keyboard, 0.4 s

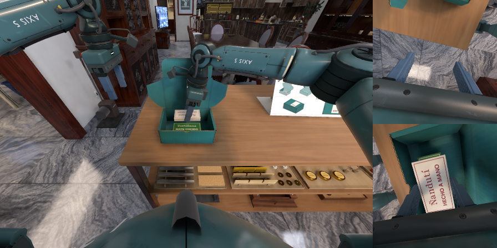R 5 295 390, -22 98 -1, 0 1 100, 55. L -228 191 386, 0 100 2, 1 2 -100, 74. Base. Head 0 42. Camera 1225, 0 67 74, 100 0 0

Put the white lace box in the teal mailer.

R> f24 x9
